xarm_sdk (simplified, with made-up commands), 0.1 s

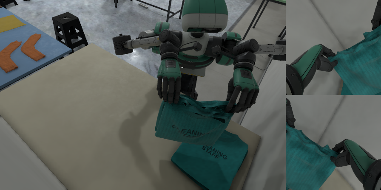R 661 -81 385, 47 17 -87, 87 8 49, 3, tips 14 43 122, 22 62 126, 3 61 126, -13 55 122, -28 56 109. L 649 111 384, 48 -6 -87, -88 -2 -48, 1, tips 21 -43 122, 24 -60 127, 4 -58 126, -13 -51 122, -28 -53 109. Base. Camera 1077 -118 852, -65 -11 -75, -22 97 5
right.set_servo_cartesian([660.8, -80.6, 385.1, 150.7, -6.2, 98.8])
right.set_gripper_position(29)
right.move_thumb(14.0, 42.9, 122.1)
right.move_index(22.1, 61.7, 125.9)
right.move_middle(3.0, 60.8, 125.9)
right.move_ring(-12.9, 54.5, 122.0)
right.move_little(-28.1, 55.6, 109.3)
left.set_servo_cartesian([649.4, 111.2, 384.2, -151.0, -3.8, -90.7])
left.set_gripper_position(7)
left.move_thumb(20.9, -43.3, 122.0)
left.move_index(23.9, -60.5, 126.7)
left.move_middle(3.8, -57.8, 125.7)
left.move_ring(-12.8, -51.1, 121.6)
left.move_little(-27.7, -53.2, 108.9)
base.move(0.0, 0.0, 0.0)

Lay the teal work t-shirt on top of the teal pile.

right.set_servo_cartesian([670.2, -67.3, 384.7, 150.0, -6.4, 94.9])
right.set_gripper_position(0)
right.move_thumb(19.1, 67.5, 109.9)
right.move_index(20.3, 42.6, 118.6)
right.move_middle(4.3, 50.2, 121.1)
right.move_ring(-12.8, 53.7, 121.7)
right.move_little(-28.0, 55.6, 109.3)
left.set_servo_cartesian([672.5, 124.5, 382.9, -150.0, -3.6, -94.3])
left.set_gripper_position(0)
left.move_thumb(18.8, -67.3, 109.8)
left.move_index(20.2, -39.5, 118.1)
left.move_middle(4.7, -49.0, 121.6)
left.move_ring(-12.8, -51.2, 121.6)
left.move_little(-27.6, -53.1, 108.9)
